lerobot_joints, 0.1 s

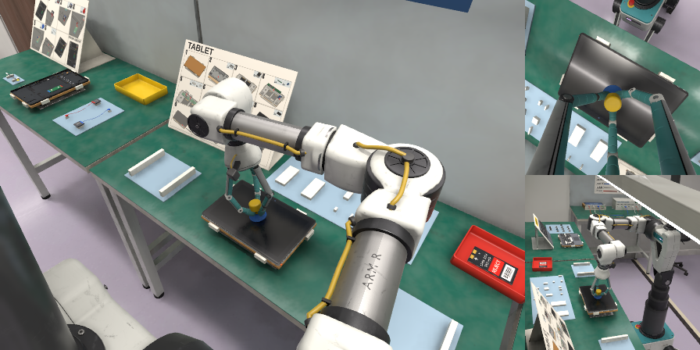R joints 102 -3 -93 95 96 -100 10, 494 144 876, 1 -23 -97, 4 97 -23, 8, tips 0 -11 199, 10 5 197, -8 5 197. Torso joints 257. Camera 40 -209 1529, 59 44 -68, 60 -80 0
{"j1.pos": 102.4, "j2.pos": -2.7, "j3.pos": -92.7, "j4.pos": 95.1, "j5.pos": 96.4, "j6.pos": -99.9, "j7.pos": 10.1, "grip.pos": 4, "thumb_x.pos": 0.0, "thumb_y.pos": -10.6, "thumb_z.pos": 198.5, "index_x.pos": 9.5, "index_y.pos": 4.8, "index_z.pos": 196.7, "middle_x.pos": -7.8, "middle_y.pos": 5.1, "middle_z.pos": 196.8, "t1.pos": 257.4}

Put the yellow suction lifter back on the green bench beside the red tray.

{"j1.pos": 103.4, "j2.pos": -5.1, "j3.pos": -94.4, "j4.pos": 92.7, "j5.pos": 97.5, "j6.pos": -100.9, "j7.pos": 9.8, "grip.pos": 37, "thumb_x.pos": 2.0, "thumb_y.pos": 25.0, "thumb_z.pos": 181.8, "index_x.pos": -42.4, "index_y.pos": -20.5, "index_z.pos": 162.4, "middle_x.pos": 40.7, "middle_y.pos": -19.0, "middle_z.pos": 164.5, "t1.pos": 256.6}
